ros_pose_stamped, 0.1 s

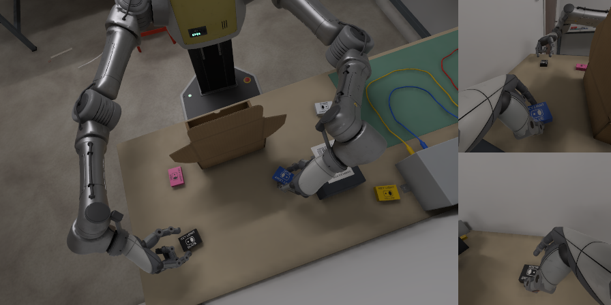R 854 -245 54, -18 72 -67, 97 23 -2, 33, tips 13 16 134, 17 85 135, 7 47 80, -11 43 71. L 754 86 56, -36 -31 -88, -67 74 1, 23, tips 14 -23 134, 16 -76 135, 7 -48 68, -11 -47 60. Base. Camera 911 -59 765, -36 1 -93, 25 96 -9
right_pose: {position: {x: 0.8541, y: -0.2447, z: 0.0543}, orientation: {x: -0.570, y: -0.714, z: -0.245, w: 0.324}}
right_gripper: {position: 0.0332}
right_thumb: {thumb_x: 0.0130, thumb_y: 0.0165, thumb_z: 0.1340}
right_index: {index_x: 0.0166, index_y: 0.0848, index_z: 0.1353}
right_middle: {middle_x: 0.0070, middle_y: 0.0470, middle_z: 0.0799}
right_ring: {ring_x: -0.0112, ring_y: 0.0431, ring_z: 0.0711}
left_pose: {position: {x: 0.7537, y: 0.0856, z: 0.0560}, orientation: {x: 0.352, y: -0.904, z: 0.082, w: 0.228}}
left_gripper: {position: 0.0231}
left_thumb: {thumb_x: 0.0141, thumb_y: -0.0231, thumb_z: 0.1337}
left_index: {index_x: 0.0165, index_y: -0.0764, index_z: 0.1354}
left_middle: {middle_x: 0.0066, middle_y: -0.0483, middle_z: 0.0675}
left_ring: {ring_x: -0.0107, ring_y: -0.0468, ring_z: 0.0602}
base: {forward: 0.0000, left: 0.0000, turn_left: 0.000}

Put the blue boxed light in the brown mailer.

right_pose: {position: {x: 0.8542, y: -0.2448, z: 0.0544}, orientation: {x: -0.570, y: -0.714, z: -0.245, w: 0.324}}
right_gripper: {position: 0.0331}
right_thumb: {thumb_x: 0.0135, thumb_y: 0.0165, thumb_z: 0.1340}
right_middle: {middle_x: 0.0070, middle_y: 0.0470, middle_z: 0.0798}
right_ring: {ring_x: -0.0112, ring_y: 0.0431, ring_z: 0.0712}
left_pose: {position: {x: 0.7504, y: 0.0800, z: 0.0765}, orientation: {x: 0.363, y: -0.897, z: 0.087, w: 0.236}}
left_gripper: {position: 0.0075}
left_thumb: {thumb_x: 0.0131, thumb_y: -0.0341, thumb_z: 0.1317}
left_index: {index_x: 0.0175, index_y: -0.0650, index_z: 0.1332}
left_middle: {middle_x: 0.0066, middle_y: -0.0483, middle_z: 0.0679}
left_ring: {ring_x: -0.0107, ring_y: -0.0461, ring_z: 0.0606}
base: {forward: 0.0001, left: 0.0001, turn_left: 0.000}
